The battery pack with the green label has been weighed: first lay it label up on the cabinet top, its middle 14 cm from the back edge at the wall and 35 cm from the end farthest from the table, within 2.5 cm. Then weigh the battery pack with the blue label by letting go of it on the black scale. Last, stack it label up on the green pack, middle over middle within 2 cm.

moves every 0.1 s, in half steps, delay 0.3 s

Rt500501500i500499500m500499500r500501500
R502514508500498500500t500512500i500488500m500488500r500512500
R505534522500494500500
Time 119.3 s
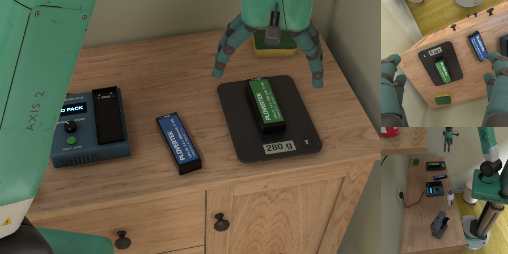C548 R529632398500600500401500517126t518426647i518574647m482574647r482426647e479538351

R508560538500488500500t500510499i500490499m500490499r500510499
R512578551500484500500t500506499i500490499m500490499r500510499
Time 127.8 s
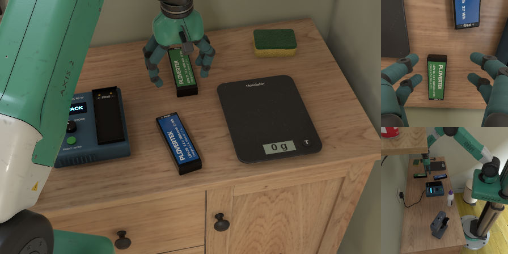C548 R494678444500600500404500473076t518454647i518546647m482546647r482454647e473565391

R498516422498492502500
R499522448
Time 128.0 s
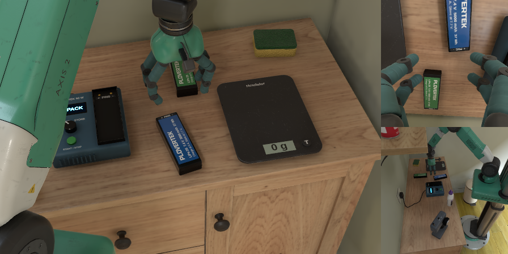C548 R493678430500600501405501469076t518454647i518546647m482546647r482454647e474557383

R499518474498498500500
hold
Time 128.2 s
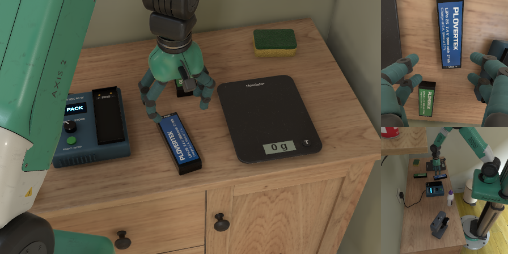C548 R493679419500600501406501465076t518454647i518546647m482546647r482454647e474554380

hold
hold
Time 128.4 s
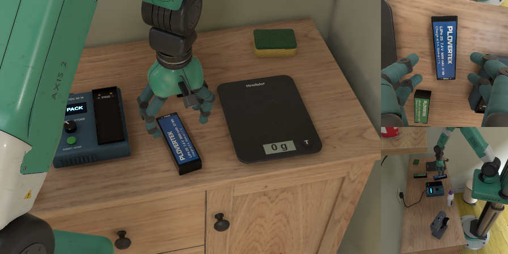C548 R493681416500600501406500465076t518454647i518546647m482546647r482454647e475554380

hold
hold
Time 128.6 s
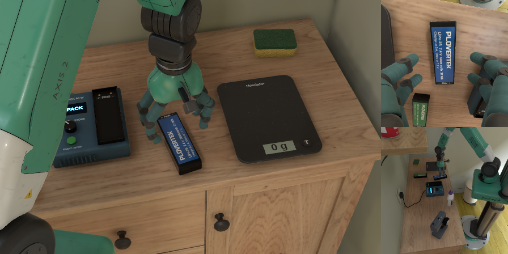C548 R493682414500600500407500464076t518454647i518546647m482546647r482454647e475554380

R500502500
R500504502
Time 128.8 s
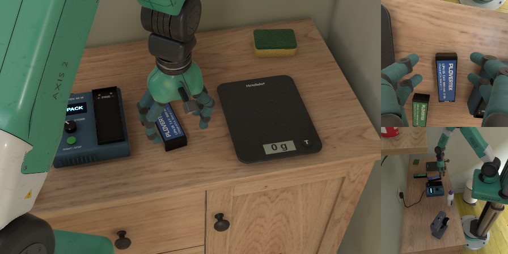C548 R493682415500600500407500464076t518454647i518546647m482546647r482454647e475554380

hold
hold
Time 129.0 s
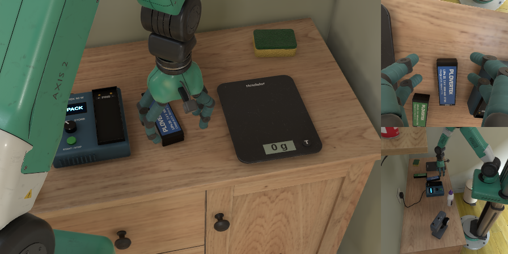C548 R493682415500600500407500464076t518454647i518546647m482546647r482454647e475554380

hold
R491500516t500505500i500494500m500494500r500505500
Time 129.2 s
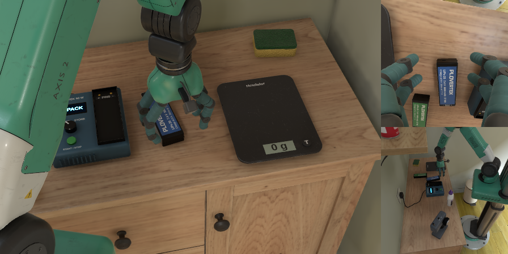C548 R493682415500600500407500464076t518454647i518546647m482546647r482454647e475555381

R482502535i500490500m500490500
R473504553t500505500i500495500m500495500r500505500
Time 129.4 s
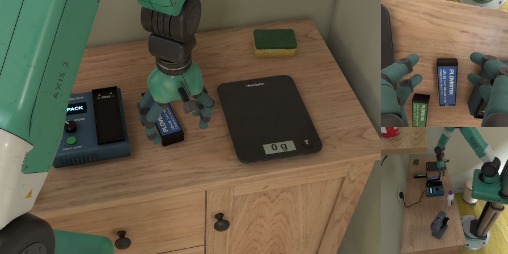C548 R493682415500600500407500464076t518454647i518546647m482546647r482454647e475555381

R471508561t500505500i500495500m500495500r500505500
R471520561t500505500r500505500
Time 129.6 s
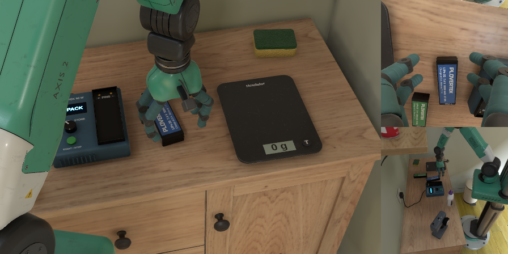C548 R491683418500600500407500464068t518458647i518542647m482542647r482457647e474556382

R475536551t500507499i500488498m500488498r500511499
R487546529t500502500i500498500m500499500r500502500
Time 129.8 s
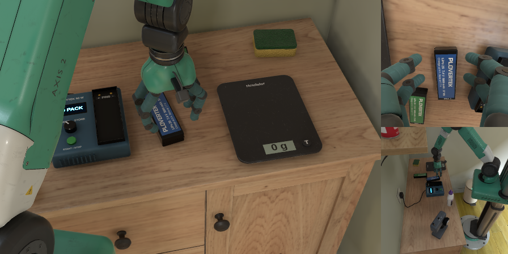C548 R488683425500600500407500464063t518460647i518539647m482539647r482460647e472558386

R496548510i500501500
R500538502
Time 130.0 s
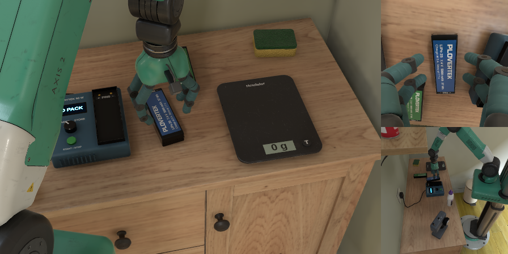C548 R485687430500600499407500464055t518464647i518535646m482535646r482464646e470562390

R500526500t500499500
R500514500
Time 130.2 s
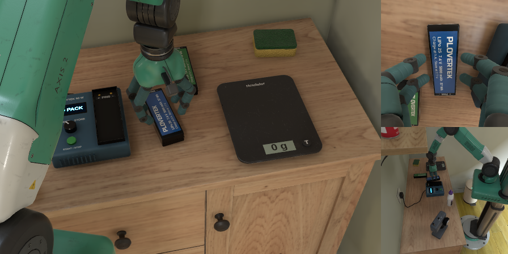C548 R485692432500600499407500464054t518465647i518534646m482535647r482465646e471566393

hold
hold
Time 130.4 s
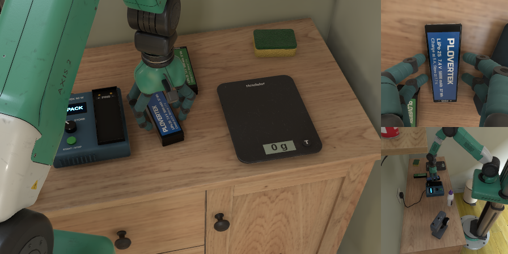C548 R485695432500600500407500464055t518464647i518536646m482536647r482464647e471568394

hold
Rt500505500i500495500m500495500r500505500
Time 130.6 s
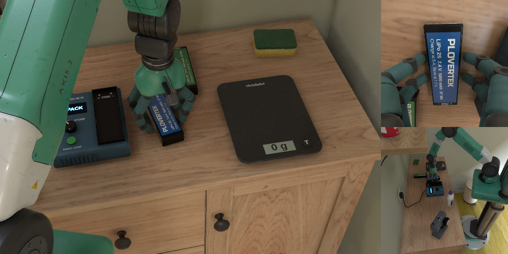C548 R485696432500600500407500464056t518464647i518536646m482536647r482464647e471568394

hold
Rt500505500i500495500m500495500r500505500
Rt500505500i500495500m500495500r500505500
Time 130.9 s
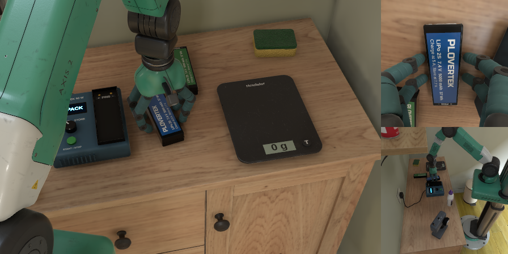C548 R485695432500600500407500464054t518465647i518535646m482536647r482464647e471568394

Rt500505500i500495500m500495500r500505500
Rt500501500i500499500m500494500r500505500
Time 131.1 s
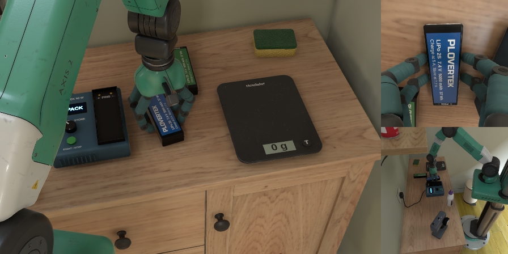C548 R485695432500600500407500464047t518468647i518532647m482532647r482468647e471568394

Rt500506498i500492498m500491498r500508498
Rt500518495i500475492m500475492r500525492
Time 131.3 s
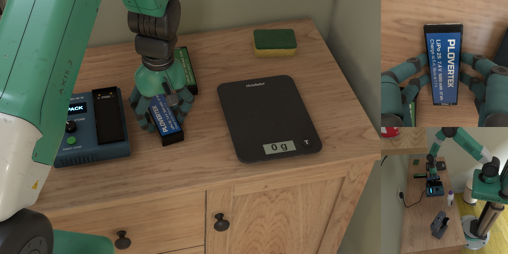C548 R485695432500600500407500464044t518470647i518530647m482530647r482470647e471568394

Rt500529489i500460483m500461482r500539483
Rt500531487i500457479m500457479r500543479
hold
R500498500
Rr500541480
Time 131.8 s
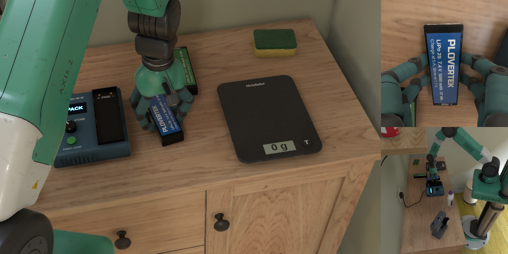C548 R485696432500600500407500464040t518473646i518528646m482528646r482472646e471568394

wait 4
R500496500
hold
hold
hold
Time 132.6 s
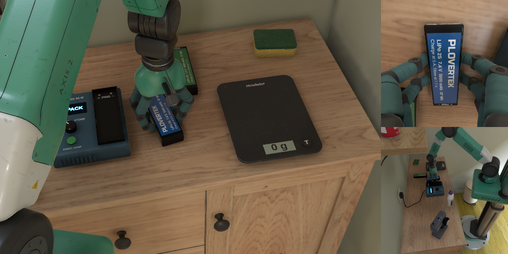C548 R485695432500600500407500464040t518473646i518528646m482528646r482472646e471568394

R500478498
R502458498500502500500
R518436501500504500500
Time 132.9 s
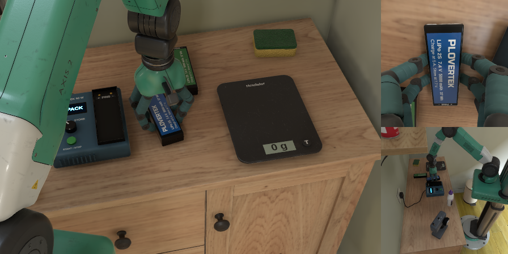C548 R485695432500600500407500464040t518473646i518528646m482528646r482472646e471568394

R540430504500506500500
R572446506500508500500
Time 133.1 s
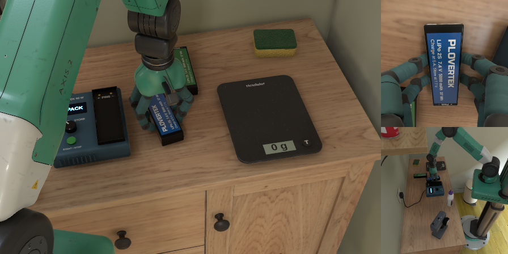C548 R485693431500600500407500464040t518473646i518528646m482528646r482472646e471565392

R596472507500510500500
R608494507500510500500
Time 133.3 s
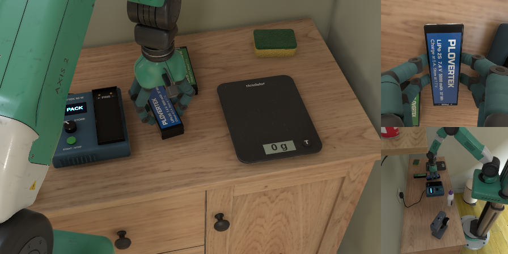C548 R487686432500600500406500466040t518473646i518528646m482528646r482472646e472561389

R610500507500510500500
R608498505500510500500
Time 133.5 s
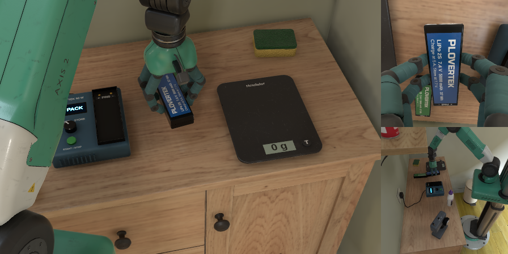C548 R495681432500600500405500469040t518473646i518528646m482528646r482472646e477562387

R610498507500510500500
R606504507502510498500
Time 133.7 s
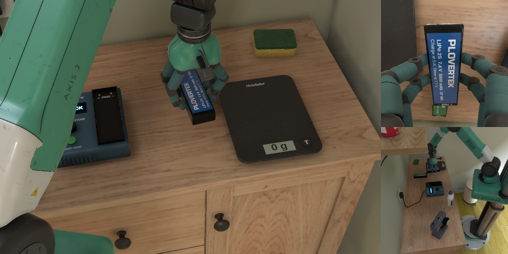C548 R507681433500600500404500472040t518473646i518528646m482528646r482472646e483565386

R598510507502510498500
R572520504
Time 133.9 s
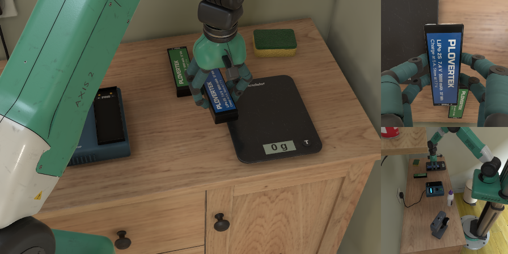C548 R518681433499600500403499476040t518473646i518528646m482528646r482472646e489569386

R544530502500504500500
R518524501
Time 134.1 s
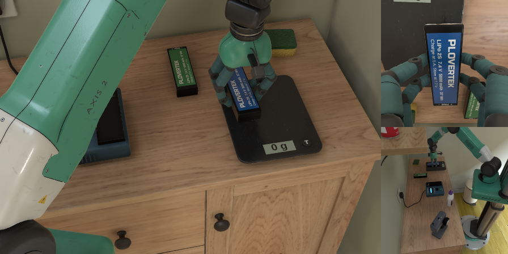C548 R529681434500600500402500480040t518473646i518528646m482528646r482472646e495574385

R506508502
R500498500500500498500
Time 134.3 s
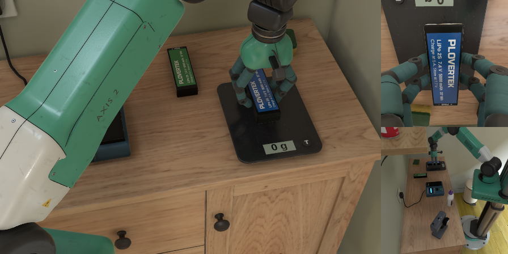C548 R536684434499600500402500481040t518473646i518528646m482528646r482472646e498579386

hold
hold
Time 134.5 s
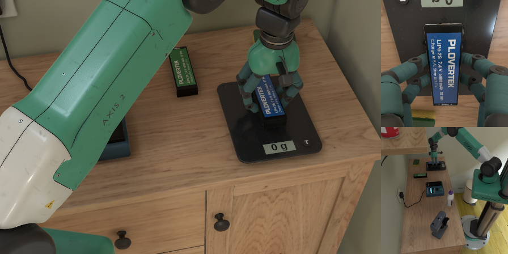C548 R538686434499600500402499482039t518473646i518528646m482528646r482472646e499580386

hold
hold
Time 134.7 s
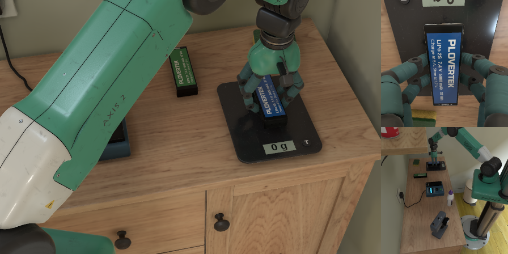C548 R538686434500600500402500482039t518473646i518528646m482528646r482472646e499580386

hold
hold
R498500500
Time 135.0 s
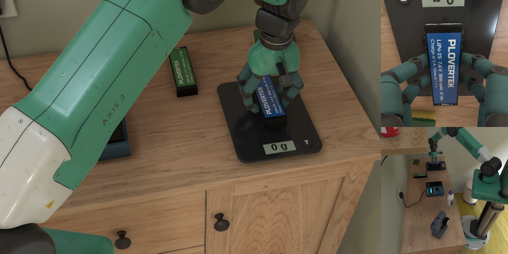C548 R538686434500600500402500482039t518473646i518528646m482528646r482472646e499580386

hold
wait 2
R502510502
